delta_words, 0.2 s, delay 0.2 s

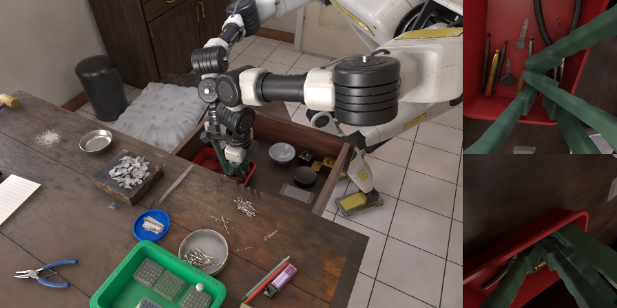R -41 740 642, 15 81 -56, 79 -44 -43, 0. L -3 739 636, 5 99 13, 37 -14 92, 10. Camera 762, -4 72 69, 100 5 0

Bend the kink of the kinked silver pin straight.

R down 1 tipaway 0 L down 1 away 1 close 10
